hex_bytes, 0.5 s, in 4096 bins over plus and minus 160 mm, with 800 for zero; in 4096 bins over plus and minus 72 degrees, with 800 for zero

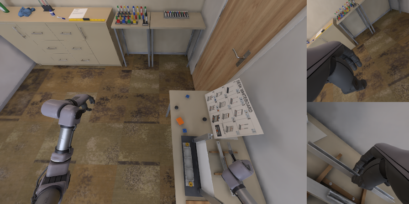R 562 810 -53, 7 100 0, 100 -7 4, 5, tips 15 37 124, 21 58 126, 5 58 125, -12 43 56, -28 40 51. L -401 598 278, 0 100 1, 0 1 -100, 33, tips 15 -22 124, 23 -71 126, 5 -71 126, -11 -40 66, -27 -38 59. Base. Head 0 63. Camera 885, 0 89 45, 100 0 0

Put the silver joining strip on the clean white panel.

B1466F47D80181D65EFFF800800800800800800800800800800800800800800800800800800800800800A69800800800800800800800800800800800800800800800800800800800800
